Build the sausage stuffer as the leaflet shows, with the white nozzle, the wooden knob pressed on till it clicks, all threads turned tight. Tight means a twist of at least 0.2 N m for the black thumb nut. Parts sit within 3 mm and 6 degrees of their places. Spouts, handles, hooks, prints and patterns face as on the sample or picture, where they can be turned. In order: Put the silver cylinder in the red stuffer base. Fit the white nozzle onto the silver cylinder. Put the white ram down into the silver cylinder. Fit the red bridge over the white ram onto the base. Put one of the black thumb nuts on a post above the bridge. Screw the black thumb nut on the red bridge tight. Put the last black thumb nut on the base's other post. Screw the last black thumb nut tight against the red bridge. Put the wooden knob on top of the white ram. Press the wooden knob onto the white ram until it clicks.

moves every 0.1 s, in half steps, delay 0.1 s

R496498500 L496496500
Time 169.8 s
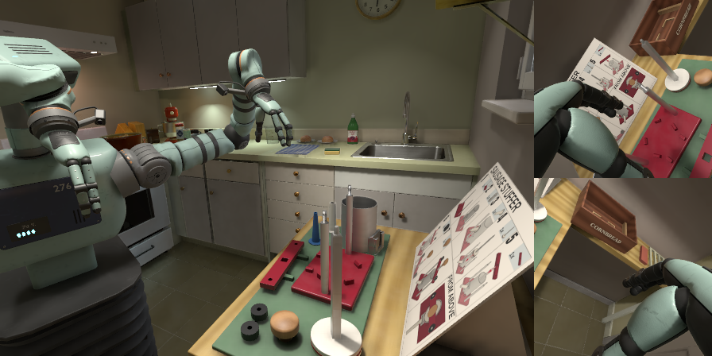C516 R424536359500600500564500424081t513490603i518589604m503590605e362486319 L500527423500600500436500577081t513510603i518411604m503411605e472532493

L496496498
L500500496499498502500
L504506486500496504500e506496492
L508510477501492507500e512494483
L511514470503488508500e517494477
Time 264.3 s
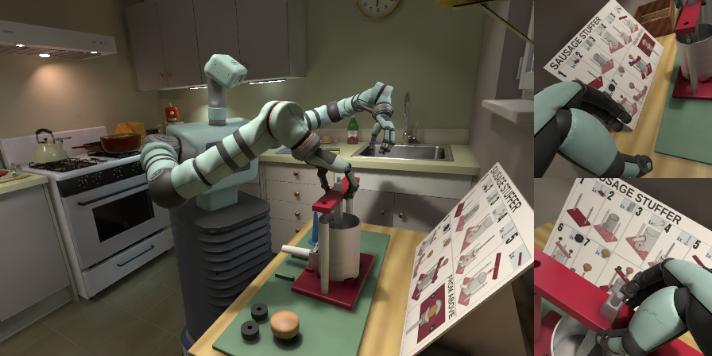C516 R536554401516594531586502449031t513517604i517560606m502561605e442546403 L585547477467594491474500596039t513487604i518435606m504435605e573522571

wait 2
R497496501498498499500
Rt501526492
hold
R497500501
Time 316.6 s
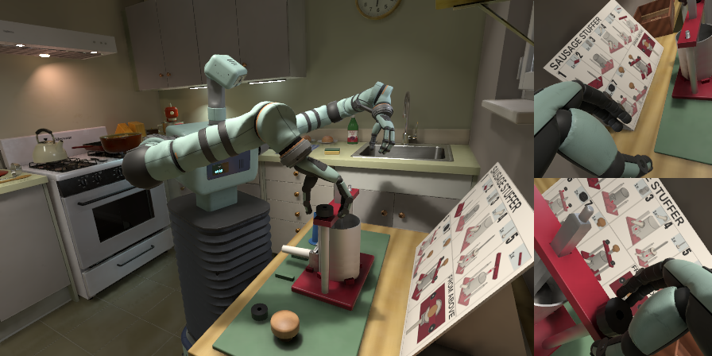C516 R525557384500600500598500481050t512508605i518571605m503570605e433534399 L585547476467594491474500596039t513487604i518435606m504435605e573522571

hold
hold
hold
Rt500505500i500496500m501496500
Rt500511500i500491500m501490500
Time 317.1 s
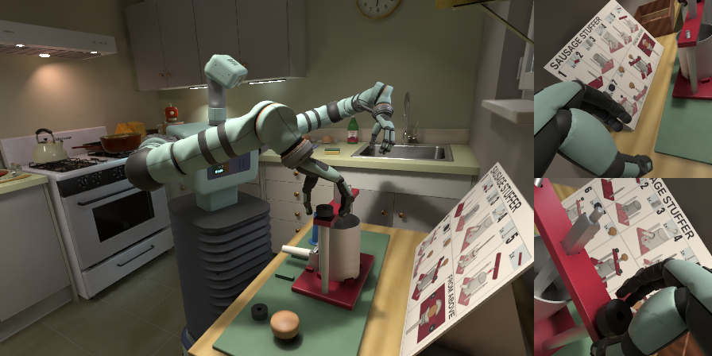C516 R526557384500600500599500485050t512508605i518571605m503570605e433534399 L585547477467594491474500596039t513487604i518435606m504435605e573522572

Rt500513500i500488500m500488500
Rt500509500m500492500
Rt501512498i500493499m500497499
Rt503526491i499486495m500494497
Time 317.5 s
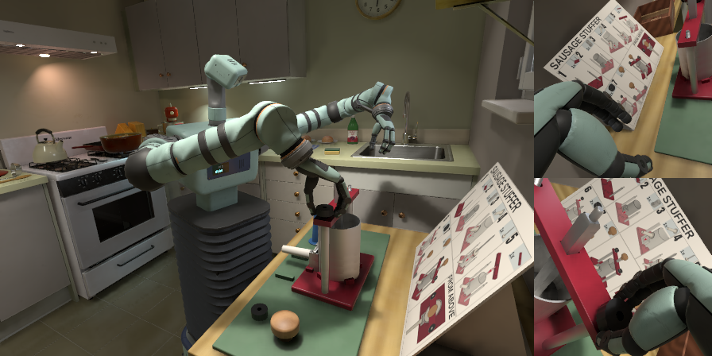C516 R525557384500600500599500485030t512517605i518560606m503559605e433534399 L585547477467594491474500596039t513487604i518435606m504435605e573522571

Rt505539482i499476491m500490495
Rt505538481i499476490m500489495
R499496502500508500500t505540480i499472489m501487496
R500496500500536500500t505539481i499473489
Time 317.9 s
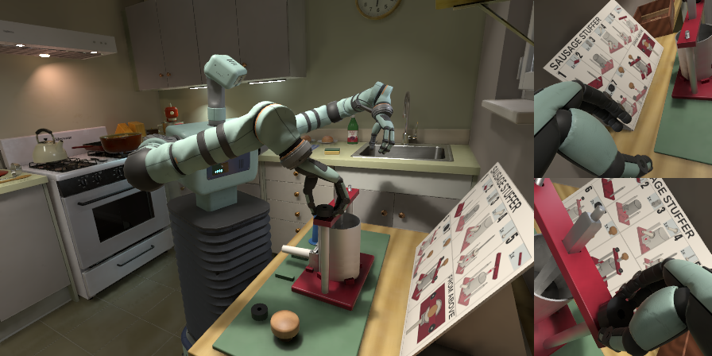C516 R525557384500600500599500483025t512521604i518559605m503558604e433534399 L585547477467594491474500596039t513487604i518435606m504435605e573522571

R498496499500562500500t505536483i498476491m501488496
R498496499500572500500t507533486i500479493m500490497
R497496497498574499500t510528490i503483495m500492497
R495496498498574499500t513523493i502487496m500493498
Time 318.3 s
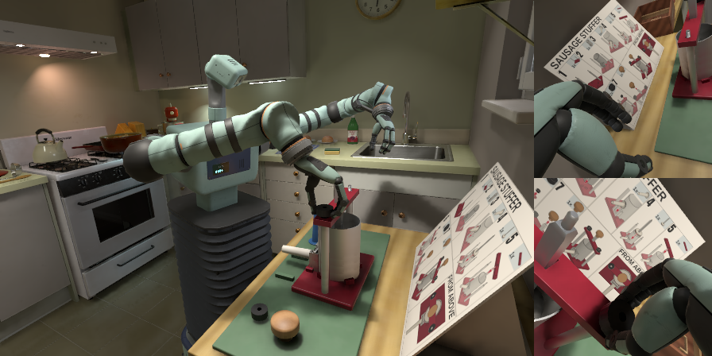C516 R526557384500600500579500438024t503521603i519557605m503558605e434528400 L586547477467594491474500596039t513487604i518435606m504435605e573522571

R496494498498566499500t515518496i499491498m500495499
R497494501500538500500t517513497i498493498m500497499
Rt516511498i498494499m500499500
R502494505500502500500t514510499i498494499m500501501
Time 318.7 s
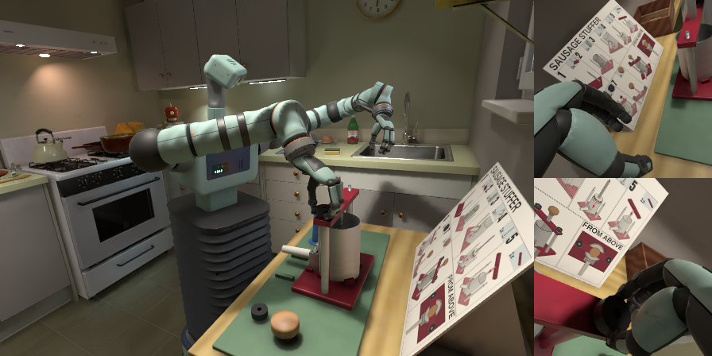C516 R524557383500600500556500417022t505522603i518559605m503555604e437524402 L585547476467594491474500596039t513487604i518435606m504435605e573522571

Ri499492498
Rt508507499i500495499m500500499
Rt501502499i501499499m500499499
Rt499500499i501501500m500500499
Rt500499499i500502500m500502500
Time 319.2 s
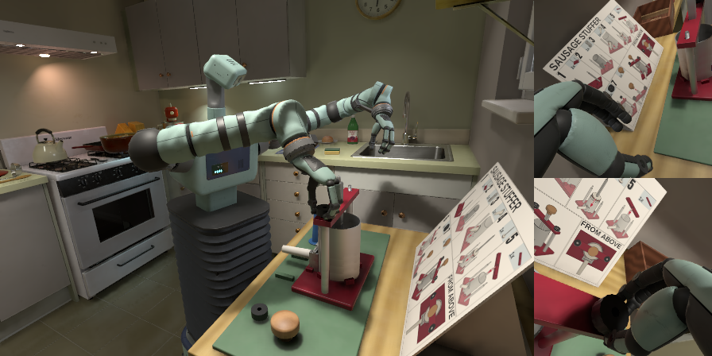C516 R524557383500600500556500417024t505521603i518559605m503555604e437524402 L585547476467594491474500596039t513487604i518435606m504435605e573522571

Rt501499500i500503500m500503500
Rt502498500i500503500m500503500
Rt504493501i500507501m500507501
Rt508488501i500510500m500514501
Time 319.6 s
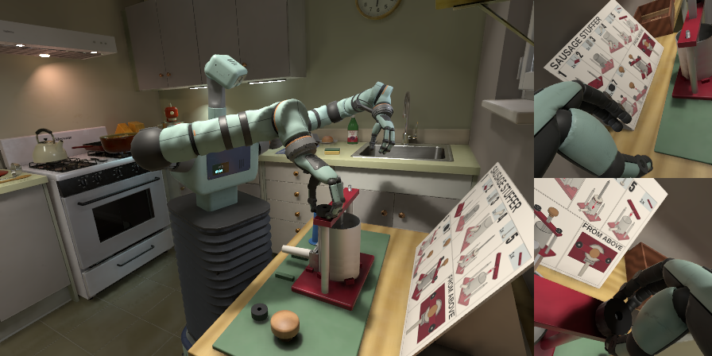C516 R525557384500600500556500417030t504517603i518562605m503559604e437524402 L585547477467594491474500596039t513487604i518435606m504435605e573522572

Rt508489501i500508500
Rt505495501i500504500m500507501
hold
Rt501501500
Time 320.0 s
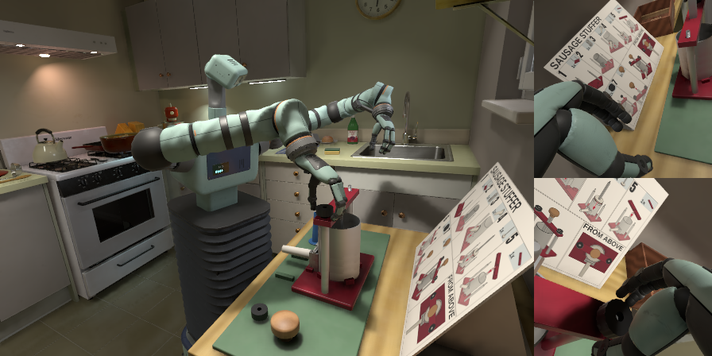C516 R526557384500600500556500417051t512507604i518570605m503571605e437524402 L585547477467594491474500596039t513487604i518435606m504435605e573522572

R495498502500492500500
R497498503500472500500
R497498501500446500500
R496498500501422498500
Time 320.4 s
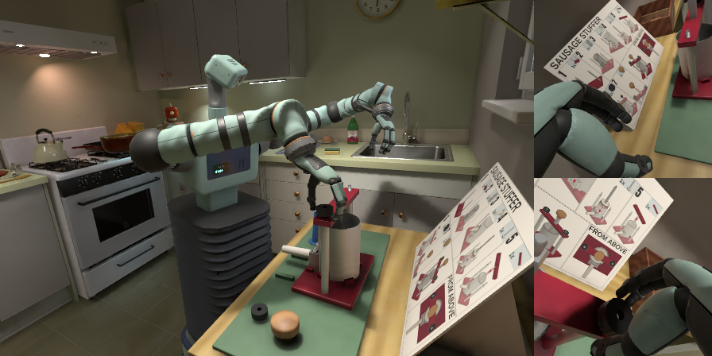C516 R526557384499600500568500427050t513508604i518570606m503571606e435527401 L585547477467594491474500596039t513487604i518435606m504435605e573522571

R496498500501412498500
R496498500500422500500
R497496501500442500500
R499496502501470498500
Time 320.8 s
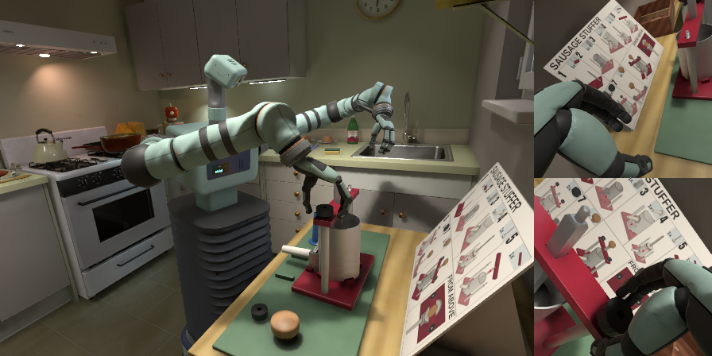C516 R525557384500600500597500477050t513508604i518570606m503571606e433533399 L585547476467594491474500596039t513487604i518435606m504435605e573522571

R497498501
hold
hold
Rt500504500i499496500m500496500
Rt500510500i499491500m500490500
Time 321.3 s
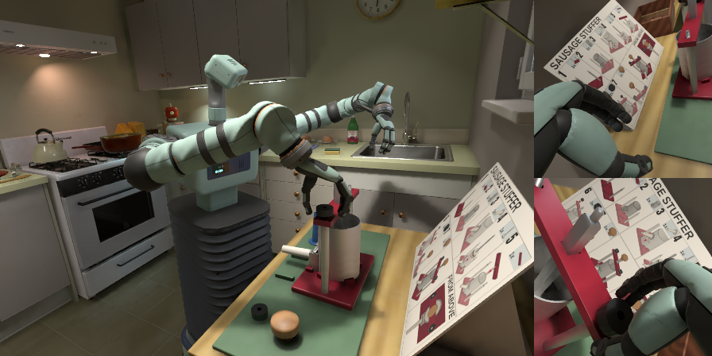C516 R525557384500600500599500485050t513508604i518570606m503571606e433534399 L585547477467594491474500596039t513487604i518435606m504435605e573522572

Rt500512500i500489500m500487500
Rt500509500i500491500m500492500
Rt501512498i500491498m500496498
Rt502526492i499483495m500493497
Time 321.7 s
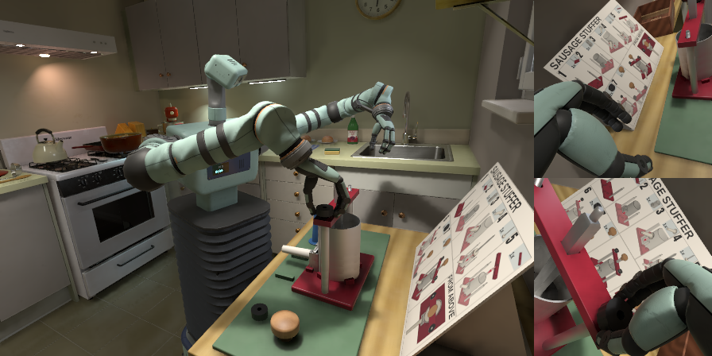C516 R525557384500600500599500485028t513518604i518560605m503559605e433534399 L585547477467594491474500596039t513487604i518435606m504435605e573522571

Rt505539482i499474490m501488495
Rt505539481i499474489
R497496501500508500500t505540480i499472488m501486495
R498496499499536502500t505538481i500472489
R498496499499560502500t505536484i501475491m500487496
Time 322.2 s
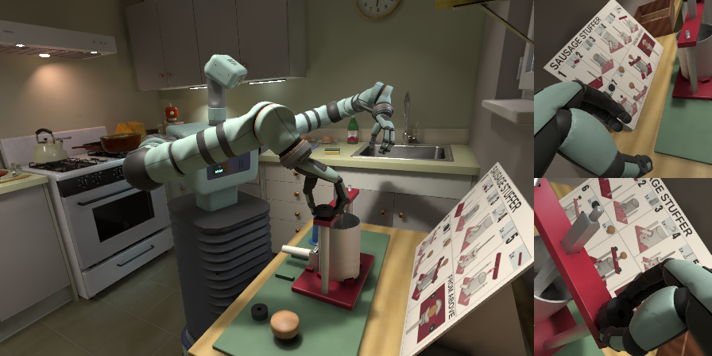C516 R525557384500600500596500474025t511520604i517559605m504558605e432533399 L585547477467594491474500596039t513487604i518435606m504435605e573522571

R498496499500568500500t506531488i499479493m500490497
R497496497498570499500t509526491i501483495m500492498
R495496496498572499500t512520495i500488497m500493498
R496496498500562500500t514514497i499492498m500496499
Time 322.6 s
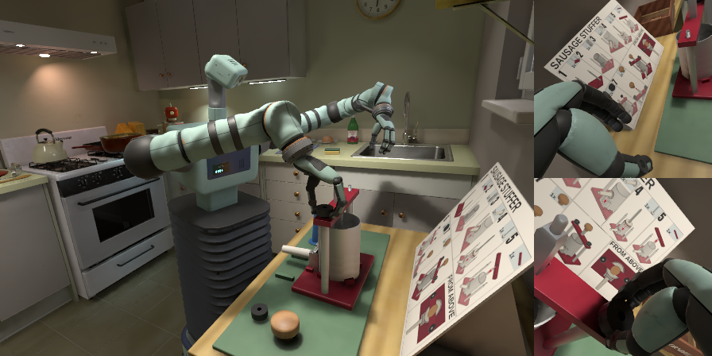C516 R525557384500600500575500434024t504521603i519557605m504558605e433528400 L585547477467594491474500596039t513487604i518435606m504435605e573522571

R497496501500536500500t515510498i497494498m500498499
R500494504t512506499i498496499m500501500
Rt511506500m500501500
Rt512509499i499493499m499500500
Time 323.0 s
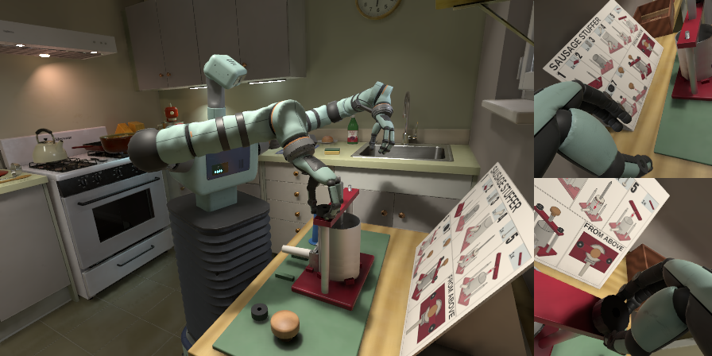C516 R524557383500600499558500419025t507520604i517558605m503556604e436524402 L585547476467594491474500596039t513487604i518435606m504435605e573522571

Rt508507499i500495499m500499500
Rt502502500i500499500
Rt500499500i500501500m501501500
Ri500502500m500502500
Rt501498500i500502500m500503500
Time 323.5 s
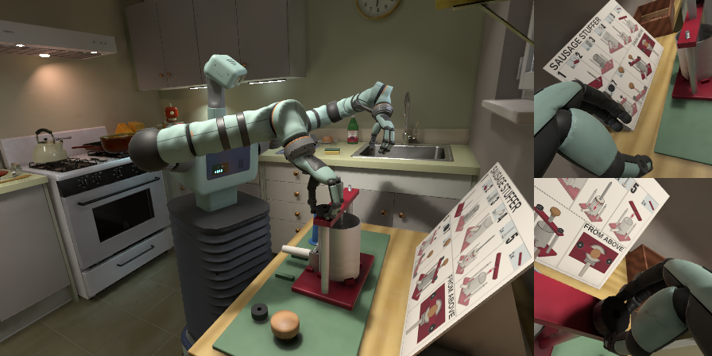C516 R525557383500600499558500419027t505519604i517560605m504556604e437524402 L585547476467594491474500596039t513487604i518435606m504435605e573522571

Rt502498500i500503500m500503500
Rt503494500i500507500m500508500
Rt506489500i500510500m500513500
Rt506491501m500511501
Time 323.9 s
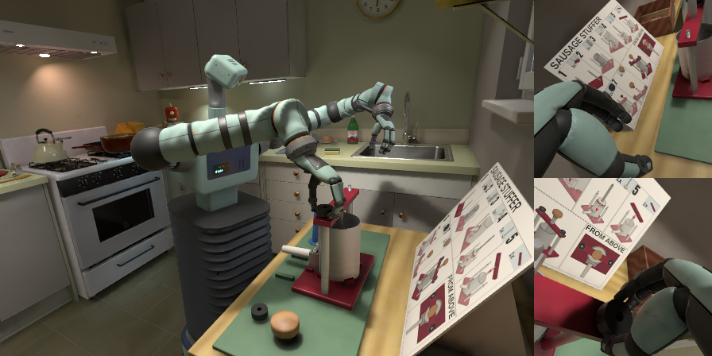C516 R526557384500600500559500419040t508513604i517566606m504565605e437524402 L585547477467594491474500596039t513487604i518435606m504435605e573522572

hold
Rt502499500
hold
R496498500500494500500
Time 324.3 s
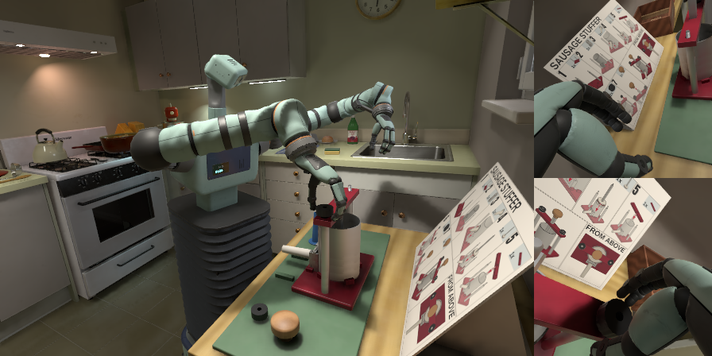C516 R525557384500600500559500419051t512508604i517571605m504571605e437524402 L585547477467594491474500596039t513487604i518435606m504435605e573522571

R496498500500472500500
R497498503500448500500
R495498502501424498500
R496498500501414498500
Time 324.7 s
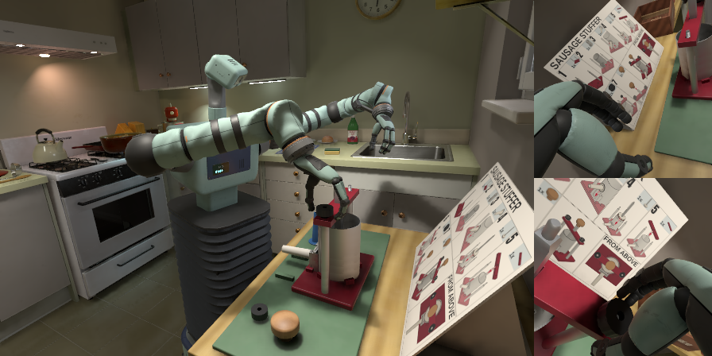C516 R525557384499600500584500446050t512508604i517571605m504571605e433529400 L585547477467594491474500596039t513487604i518435606m504435605e573522571

R496496498501424498500
R497496501500444500500
R499498502500472500500
hold
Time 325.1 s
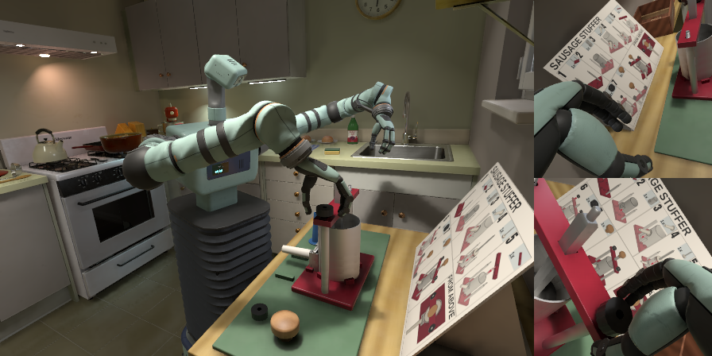C516 R525557384500600500599500485050t512508604i517571605m504571605e433534399 L585547476467594491474500596039t513487604i518435606m504435605e573522571

hold
hold
Rt501505500i500496500m500496500
Rt501510500i500491500m500490500
Rt500512500i500488500m500488500
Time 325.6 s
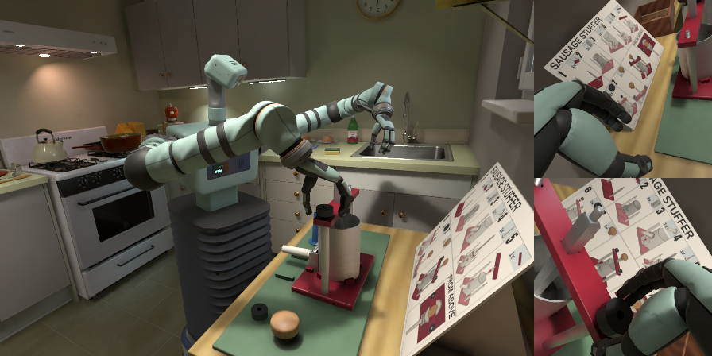C516 R525557384500600500599500485049t512508604i517570605m504571606e433534399 L585547477467594491474500596039t513487604i518435606m504435605e573522572

Rt500503500i500499500m500499500
Rt501514497i500491498m500496498
Rt503528491i500483495m500492497
Rt505541481i500473490m500485495
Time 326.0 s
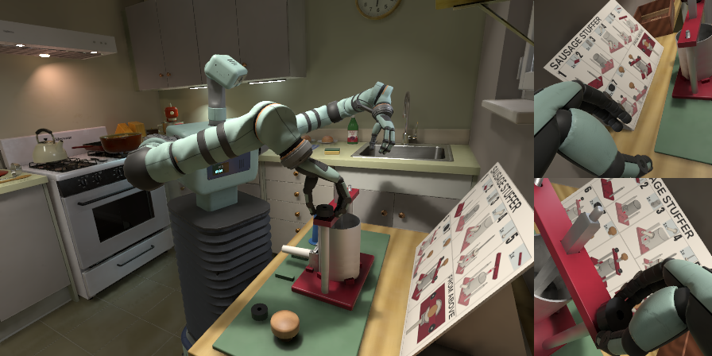C516 R525557384500600500599500485030t513518604i517561605m504562605e433534399 L585547477467594491474500596039t513487604i518435606m504435605e573522571

hold
R499496502500508500500i498473490m500489497
R499496502500532500500t504535484i496477491m501490497
R500496500500554500500t504530488i497480494m501491498
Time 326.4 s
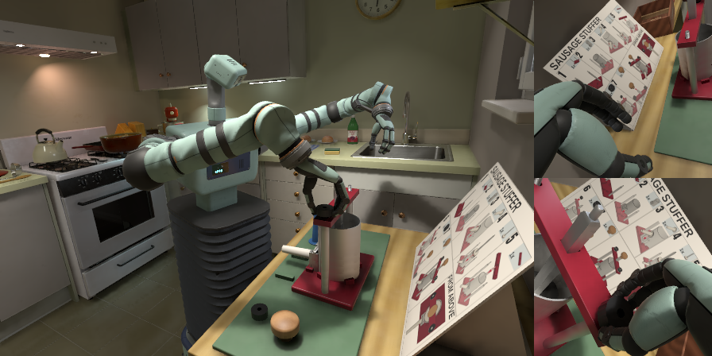C516 R525557384500600500598500479025t512521604i517560605m503558604e432533399 L585547477467594491474500596039t513487604i518435606m504435605e573522571

R501496498500564500500t505524492i502485496m501494498
R499496497498566499500t508517496i500490498m500496499e512464508
R497496497498566499500t511513498i499494499m500497499
R496496498500566500500t513509499i498497500m500498500
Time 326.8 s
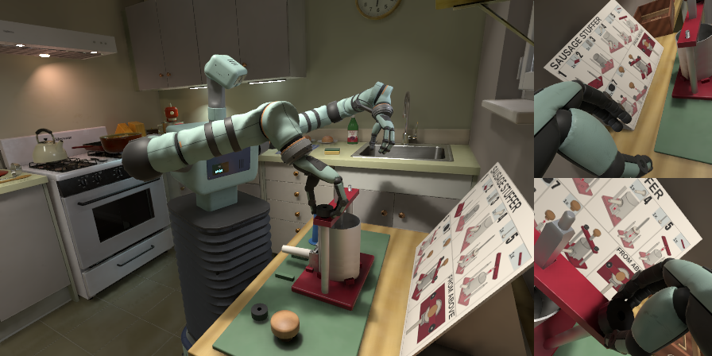C516 R525557384500600500578500438025t505520603i519558605m504558605e434526401 L585547477467594491474500596039t513487604i518435606m504435605e573522571

R498496504500566500500t511506499i499497499m500501500
R502496505500556500500t509503500i499498500
R506496507498532499500t509502500i500499499
Rt510504500i500498500
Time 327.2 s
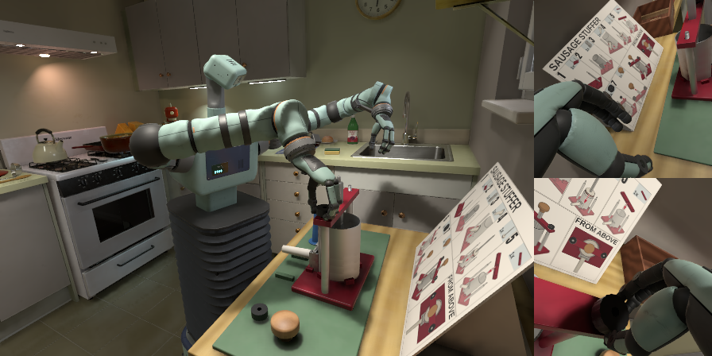C516 R524557383500600500547500412025t506521603i517558605m504558604e438521403 L585546476467594491474500596039t513487604i518435606m504435605e573522571

R504496506t510510498i500496499m500499500
Rt509517496i500492498m500497499
Rt506512498i500493499
Rt501502500i500499500m500501500
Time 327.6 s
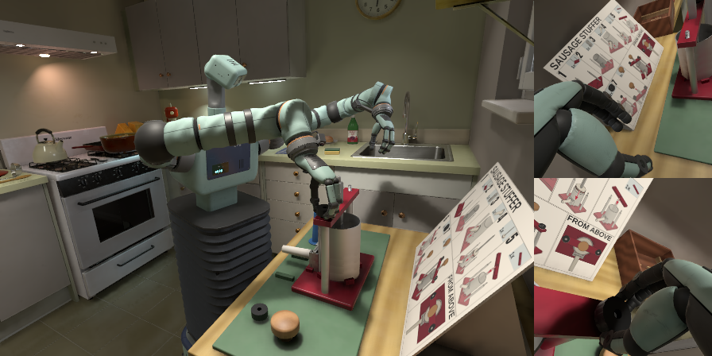C516 R525557384500600499543499410027t510519604i517559605m504557604e439521403 L585547477467594491474500596039t513487604i518435606m504435605e573522571

Rt499499500i500501500
Rt499498500i500502500m500503501
Rt501498500i500503500m500504500
Rt501497500i500503500m500504500
